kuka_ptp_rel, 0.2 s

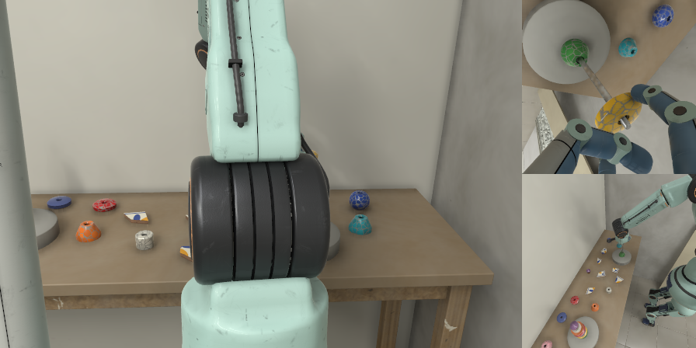R joints -7 22 105 -43 58 120, 474 -80 208, 3 -56 -82, 8 -82 56, 53, tips 0 29 102, 32 16 152, -35 17 152. Torso joints 291. Base. Camera -406 0 514, 93 -1 -37, -1 -100 1

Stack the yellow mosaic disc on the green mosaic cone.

PTP_REL {A1 0.02, A2 3.23, A3 1.07, A4 -2.07, A5 -3.09, A6 3.64}
GRIP(38.5)
